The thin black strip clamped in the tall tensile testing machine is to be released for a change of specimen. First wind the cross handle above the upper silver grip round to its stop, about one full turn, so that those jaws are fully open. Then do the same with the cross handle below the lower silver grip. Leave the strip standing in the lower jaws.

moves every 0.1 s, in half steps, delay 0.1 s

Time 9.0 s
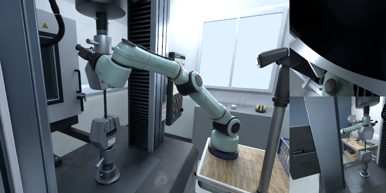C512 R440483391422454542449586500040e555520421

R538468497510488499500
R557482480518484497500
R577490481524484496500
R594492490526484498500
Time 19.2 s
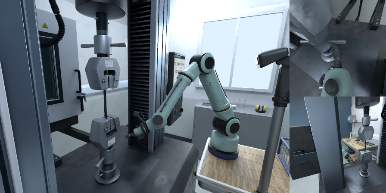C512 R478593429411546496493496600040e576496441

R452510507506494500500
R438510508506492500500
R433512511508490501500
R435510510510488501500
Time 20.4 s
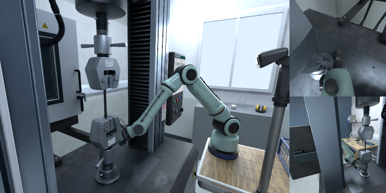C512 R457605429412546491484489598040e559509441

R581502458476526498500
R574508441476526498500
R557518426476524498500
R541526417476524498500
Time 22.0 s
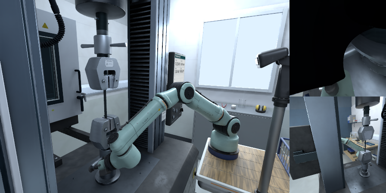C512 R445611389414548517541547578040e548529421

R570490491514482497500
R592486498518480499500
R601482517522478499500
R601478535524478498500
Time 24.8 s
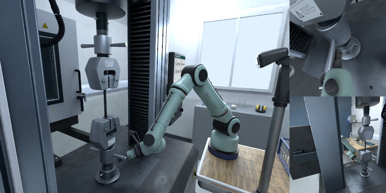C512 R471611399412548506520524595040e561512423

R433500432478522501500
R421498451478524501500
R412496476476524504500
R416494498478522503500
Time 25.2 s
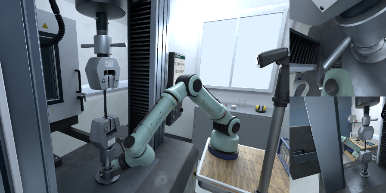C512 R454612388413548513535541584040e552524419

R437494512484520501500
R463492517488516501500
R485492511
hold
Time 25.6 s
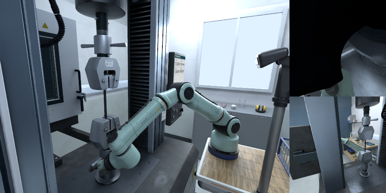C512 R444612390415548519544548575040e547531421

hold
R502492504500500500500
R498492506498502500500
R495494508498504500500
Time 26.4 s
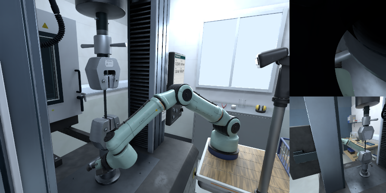C512 R442612391415548522548551571040e545533421

R493492513498506500500
R491490515498506500500
R491490517498508500500
R504496502500500500500
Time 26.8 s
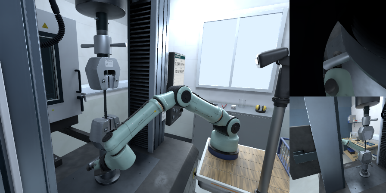C512 R440613392416548526551552568040e544535421

hold
hold
hold
R502496502
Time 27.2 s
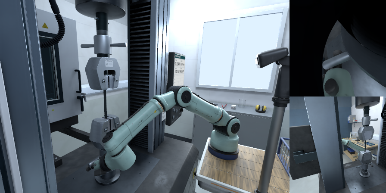C512 R441613392416548525550552569040e545535421

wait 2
R512496499
R524498494500498500500
R539490489500496500500
R555474484
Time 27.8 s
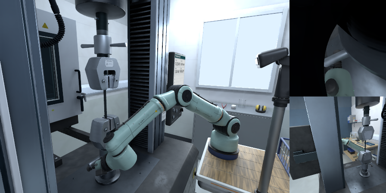C512 R444612391416548524550552570040e547531420

R571464479500498498500
R579460477500498498500
R584462474
R588470468
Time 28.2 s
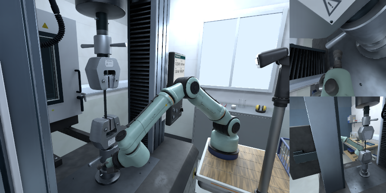C512 R459605386415549522548552571040e556520419

R584476464
R578482465
R562488472
R545492479
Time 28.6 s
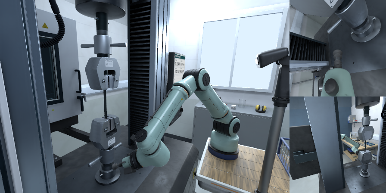C512 R476601378415549522548552571040e565513416

R525496488
hold
R504498500
hold
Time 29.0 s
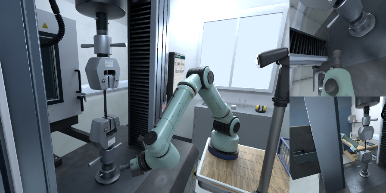C512 R481600376416549523549552570040e566512416

hold
hold
hold
hold
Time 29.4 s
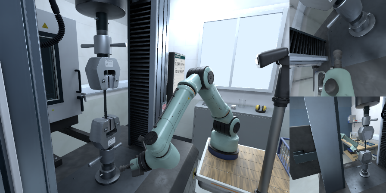C512 R481600376416549523549552570040e566512416

hold
hold
hold
hold
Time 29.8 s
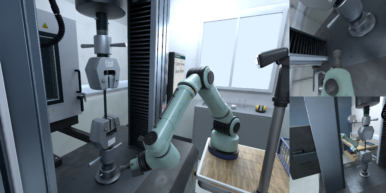C512 R481600376416549523549552570040e566512416

done
